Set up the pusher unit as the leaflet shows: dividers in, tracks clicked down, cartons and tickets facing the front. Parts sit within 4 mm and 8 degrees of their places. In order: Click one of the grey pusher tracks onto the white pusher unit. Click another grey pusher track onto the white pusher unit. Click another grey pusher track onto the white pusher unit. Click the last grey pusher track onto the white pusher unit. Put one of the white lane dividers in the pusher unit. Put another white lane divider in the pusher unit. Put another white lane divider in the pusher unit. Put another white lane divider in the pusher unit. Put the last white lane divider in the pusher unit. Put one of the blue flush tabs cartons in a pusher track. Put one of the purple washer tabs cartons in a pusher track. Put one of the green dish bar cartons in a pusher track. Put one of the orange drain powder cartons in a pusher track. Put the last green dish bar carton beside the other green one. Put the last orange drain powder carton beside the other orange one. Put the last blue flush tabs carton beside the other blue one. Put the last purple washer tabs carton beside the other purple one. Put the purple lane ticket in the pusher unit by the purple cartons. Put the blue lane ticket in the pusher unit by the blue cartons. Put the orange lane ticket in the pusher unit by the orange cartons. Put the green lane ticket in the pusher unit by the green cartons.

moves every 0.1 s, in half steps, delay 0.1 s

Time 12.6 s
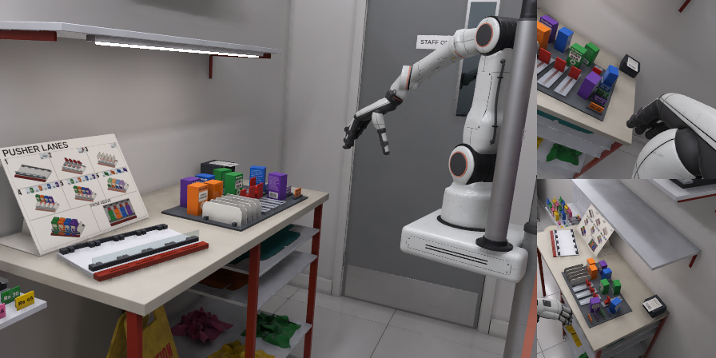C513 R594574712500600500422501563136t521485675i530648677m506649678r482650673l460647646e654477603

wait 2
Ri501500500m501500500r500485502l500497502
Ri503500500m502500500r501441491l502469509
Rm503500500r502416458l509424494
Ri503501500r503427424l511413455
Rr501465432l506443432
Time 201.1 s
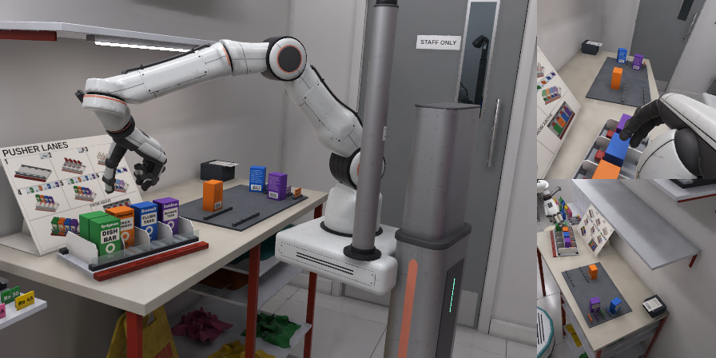C513 R415582568471592525565500576075t521519676i534614678m509615678r486557593l470555584e508498560

R551504627498496486500
R551508625498496484500
R549508625498494484500
R547510625498494482500
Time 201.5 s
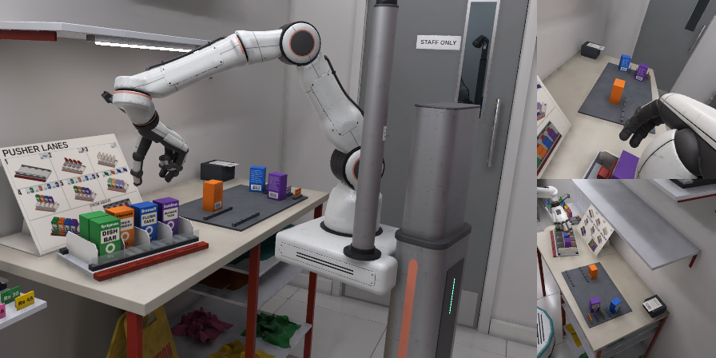C513 R425583595479595521561496579075t522519676i534614678m509615678r486557593l470555584e517490572

R551512627498494482500
R549512625498494484500
R549512625498494484500
R547512623500494484500
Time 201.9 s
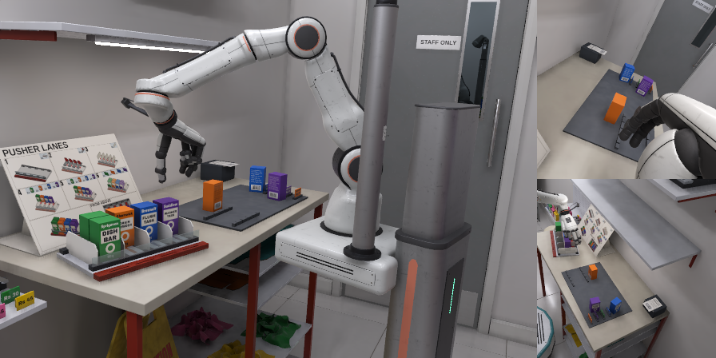C513 R435586622490598517556491582075t522519676i534614678m509615678r486557593l470555584e522486581

R547510623502494484500
R549510625502494486500
R551510627500494486500
R549510621501496488500
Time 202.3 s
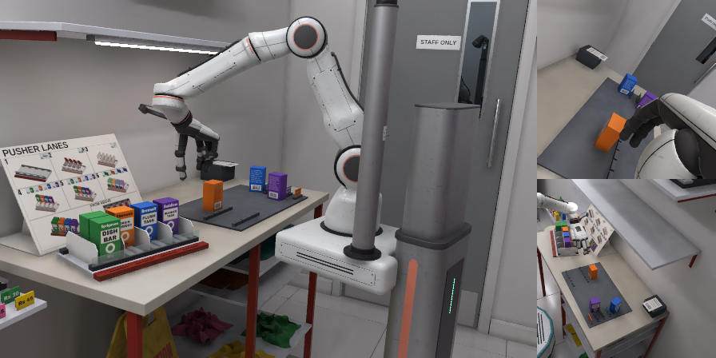C513 R446589648501599515550486585075t522519676i534614678m509615678r486557593l470555584e524486589

R546512613503498490500
R541514594503498494500
R528516568
R519516541
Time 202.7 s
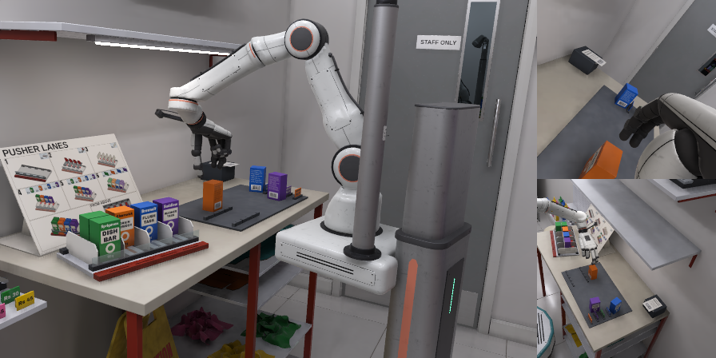C513 R455592672507599514547484587075t522519676i534614678m509615678r486557593l470555584e524487597

R508510517
R503502504
R502498500
hold
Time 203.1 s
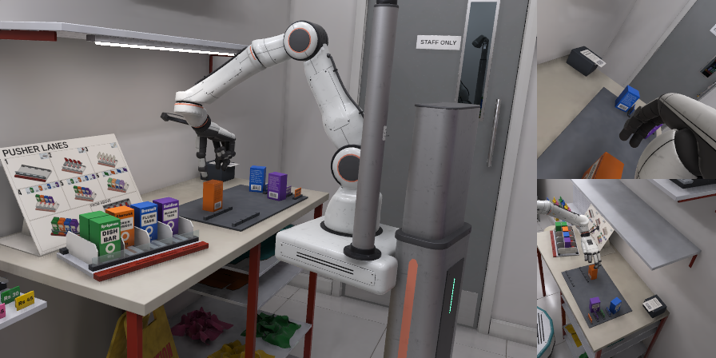C513 R457594677508599515547483587075t522519676i534614678m509615678r486557593l470555584e524487599

R502502500
R502518500500500498500
R502536500
R502550500502498498500
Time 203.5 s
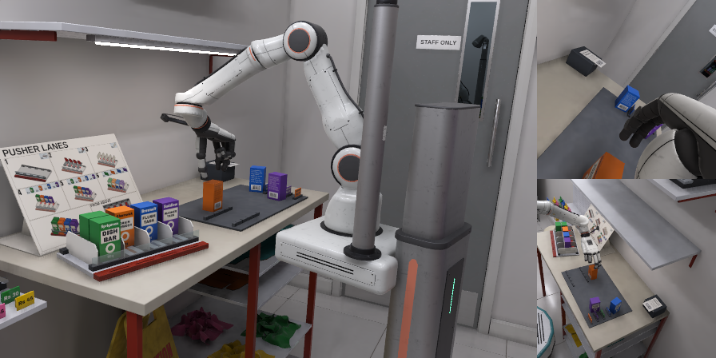C513 R457596677508598516547482587075t522519676i534614678m509615678r486557593l470555584e523488599

R502552498
R502546498500500500500
R502528500
hold
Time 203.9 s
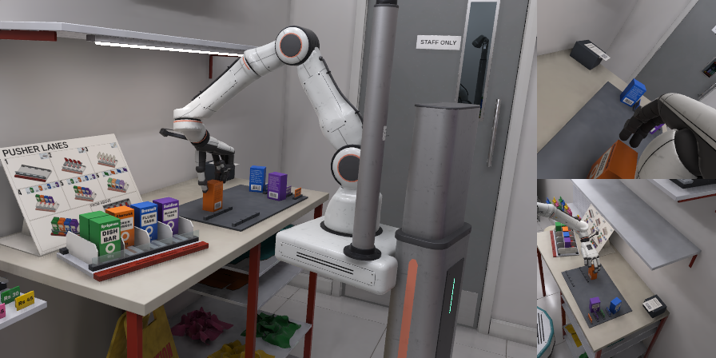C513 R457606677509598516546481587075t522519676i534614678m509615678r486557593l470555584e518491601

R504500499
hold
hold
hold
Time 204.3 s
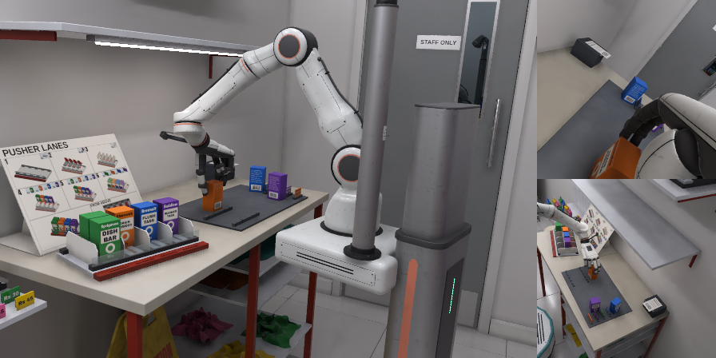C513 R457608677509598516546481587075t522519676i534614678m509615678r486557593l470555584e518491601

hold
R502498498
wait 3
Rt500505500i499495500m500495500
hold
Rt500505500i500495500m500495500
Rt500504500i500495500m500495500
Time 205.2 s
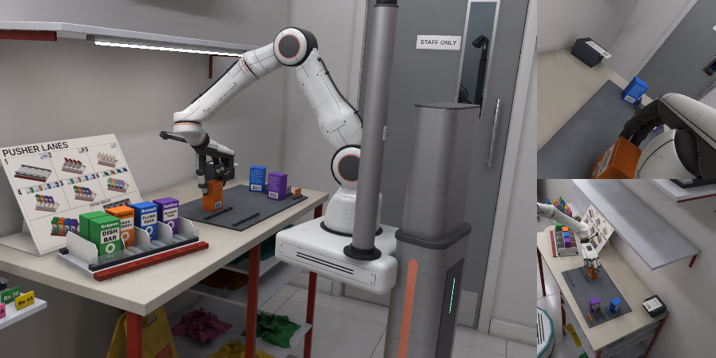C513 R457608677509598516546482587066t522523676i533610678m509611678r486557593l470555584e518491601

Rt500504500i500495500m500495500
Ri500495500m500495500
Rt500503500i501500500m500494500
Rt500504500i500501500m500494500
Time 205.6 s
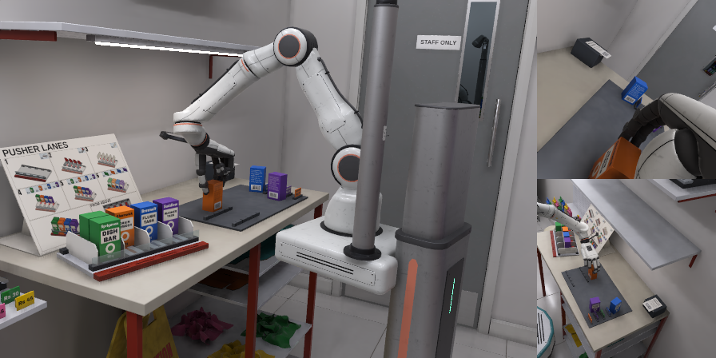C513 R457608677509598516546482587057t522526676i534605678m509605678r486557593l470555584e518491601

Rt500501500i500499500m500499500
Rt500505500i499496500m500498499r500500498l500501498
Rt500509498i499494499m499497498r500500496l501501496
Rm499496498r500500496
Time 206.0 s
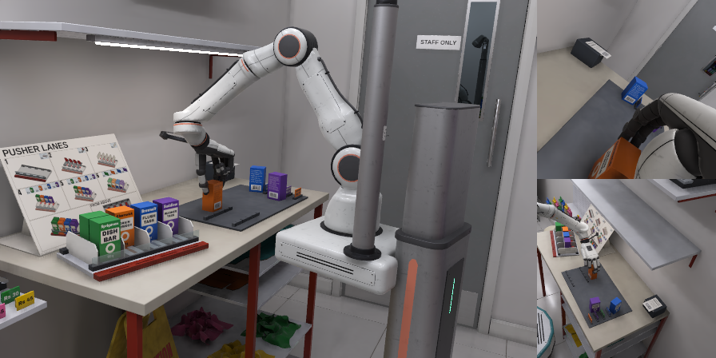C513 R457608677509598516546482587056t522527677i534604678m509604678r486557592l469556583e518491601

R502492498t500510498i500494499m500494498r500500496l501501496
R502478500t500510499m500494499r500500496l501501497
R502462500r500501496l501501497
R502448500r500501496l500501497
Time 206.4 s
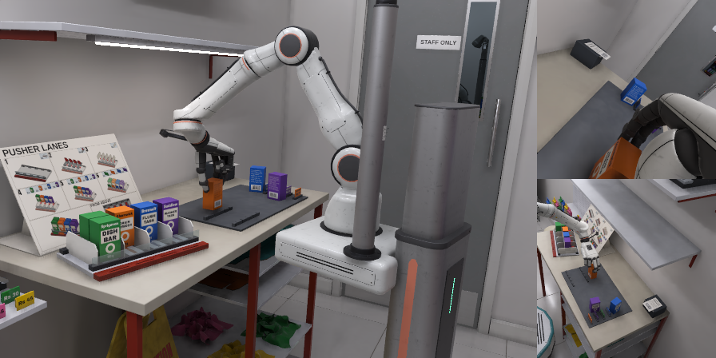C513 R457605677509598516546482587054t521527676i534603678m509603678r486557587l470557578e518491601

R502438496500498500500
R501428492500496500500r500501496l500501497
R495428473500482500500
R485430446502456500500r500501497l500501497
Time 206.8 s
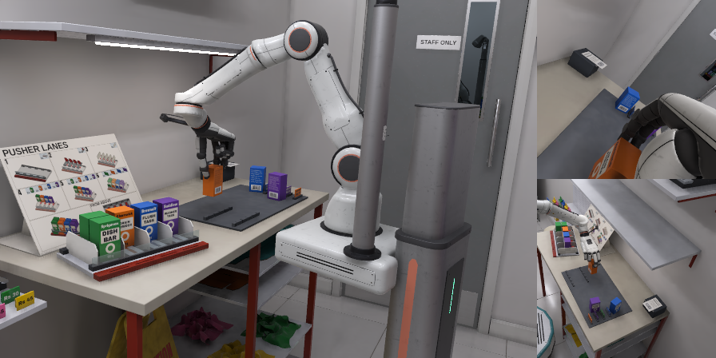C513 R457592676508598516544482588054t521527677i534603678m509603678r486558583l470558575e524487598

R478436417504436499500r499501497
R473442394504428500500
R467448379504424500500r499502499
R467452377502426500500
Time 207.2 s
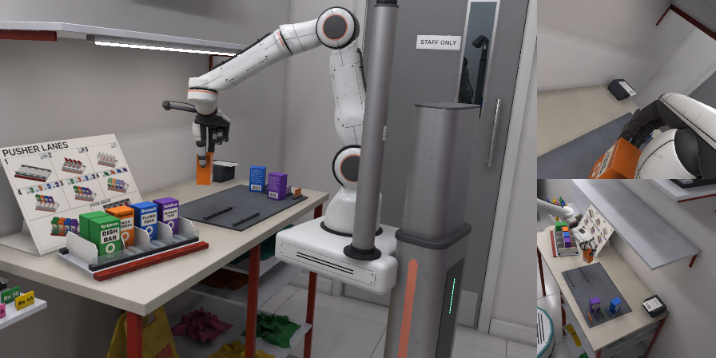C513 R451579657500598521498479598054t521527677i534603678m509603678r486559580l469559573e543479587

R465454375500428502500
R465454375500432502500
R465454375500434502500
R465454375500436504500
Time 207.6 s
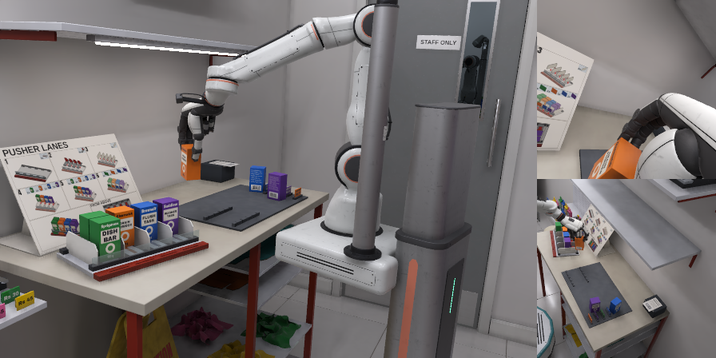C513 R443570630489597521450476583054t521527677i534603678m509603678r485560580l469559573e564477581

R465456379498436504500
R463458376498434504500
R464462383498436504500
R465466389496438503500
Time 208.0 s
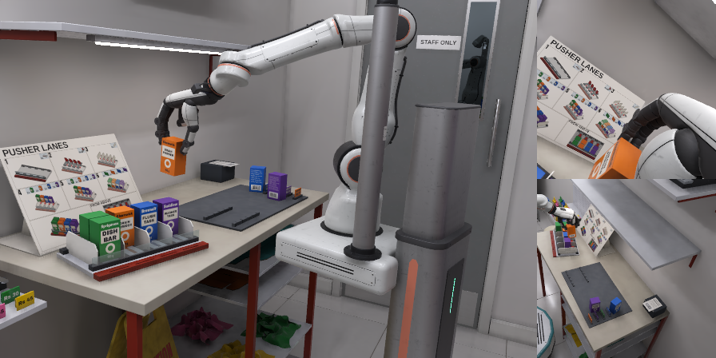C513 R435561603479597515418474550054t521527677i534603678m509603678r485560580l469559573e577478581

R469472405496444503500
R475478426496452503500
R481484441496460503500
R484490454496466503500
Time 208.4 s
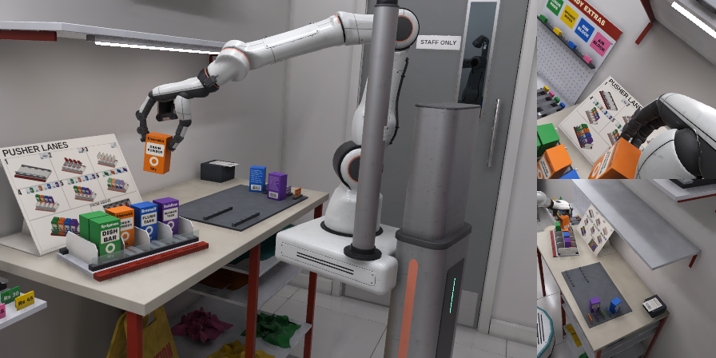C513 R429556582474597505404474512054t521527677i534603678m509603678r485560580l469559573e578478582

R485494460496470503500
R486496466496474503500
R490498468498474504500
R491500473498476502500
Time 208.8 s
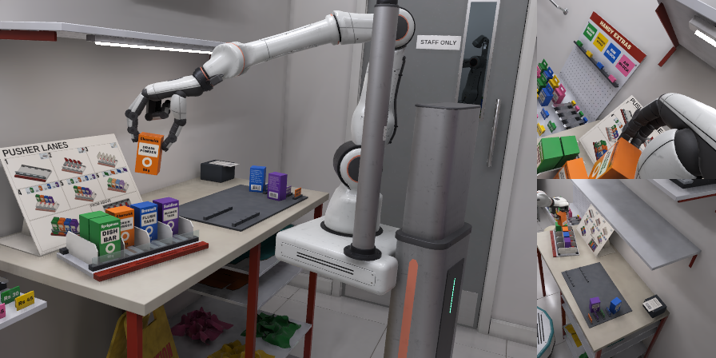C513 R426555574473596499404473494054t521527677i534603678m509603678r485560580l469559573e576478581

R489502474496474501500
R489504474496472501500
R489508474498470502500
R491514477498466502500
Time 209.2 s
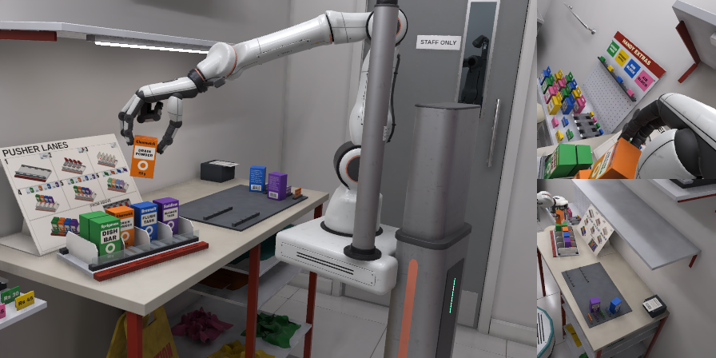C513 R424556568473596493407472475054t521527677i534603678m509603678r485560580l469559573e571477581

R491524477496462501500
R489536478496458501500
R490552483496454503500
R489574489496452503500t501511499m500496499r500501499
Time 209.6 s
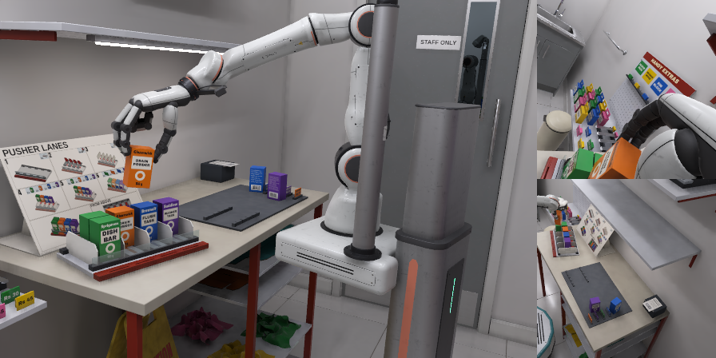C513 R422563562475596485419471449054t521527677i534603678m509603678r485560580l469559573e561477582

R493588493496458501500
R496600498496470500500
R500588500496484500500
R502562502496494500500
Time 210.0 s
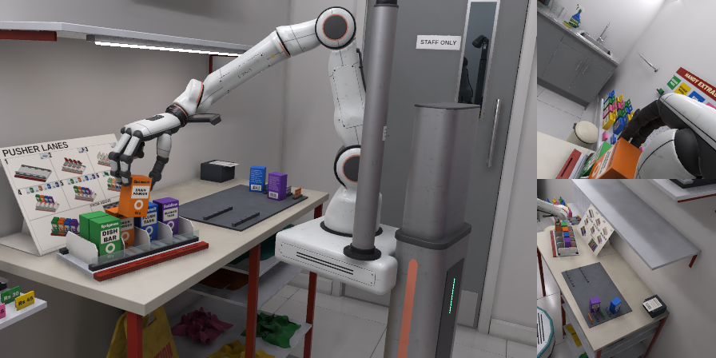C513 R421582559479595477436469429054t521527677i534603678m509603678r486561580l469559573e542479585

R502530502
R504512500500500500500
hold
hold
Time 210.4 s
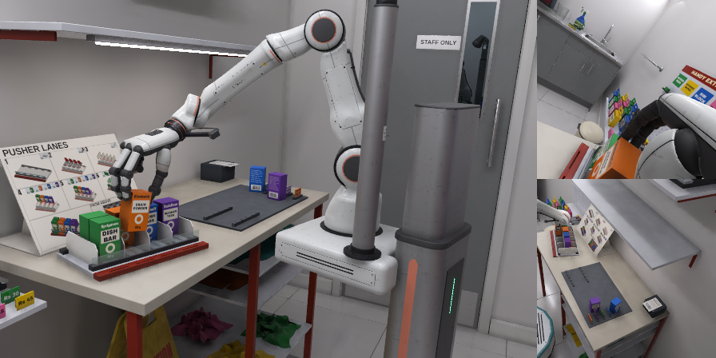C513 R421589560480595476438468429054t522527677i534603678m509603678r486561580l469559573e535481587

hold
R500518504502500498500
R495540507
R495554507502500498500
R497552506
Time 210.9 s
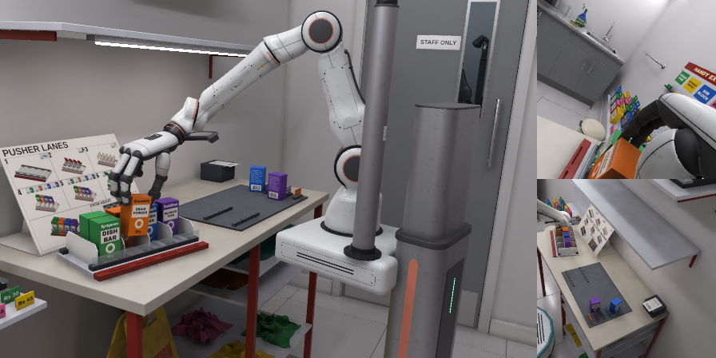C513 R420593560481595477437470428054t522527677i534603678m509603678r486561580l469559573e532482587

R500540504
R502524502
R504508500
R504500500
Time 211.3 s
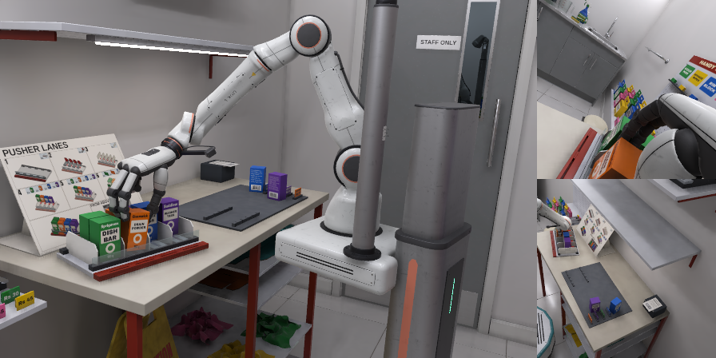C513 R419603561481596477437470428054t521528677i534603678m509603678r486561580l469559573e526485588

hold
hold
R502498500t501506499i499498500m500498500
R500498498t500499500i500499500m500499500
R502498500i500501500m500501500
